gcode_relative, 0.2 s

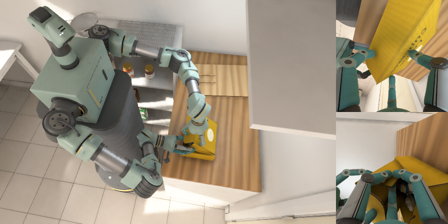R 519 -100 117, 98 -1 -21, -17 50 -85, 6, tips 0 -9 146, 9 5 146, -12 8 146. L 533 -45 174, 8 0 -100, 50 86 3, 84, tips 0 50 146, 44 -25 146, -43 -25 147. Base. Camera 477 -448 1099, -10 48 -87, 99 17 -2

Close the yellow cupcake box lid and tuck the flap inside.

T1 G91 G1 X0.0 Y0.0 Z0.0 A0.0 B0.0 C0.0 S16.2
T1 M100 (thumb) 0.0 -5.9 1.2
T1 M100 (index) 1.6 0.3 0.7
T1 M100 (middle) -1.0 0.4 1.1
T2 G91 G1 X0.0 Y0.0 Z0.0 A0.0 B0.0 C0.0 S83.2
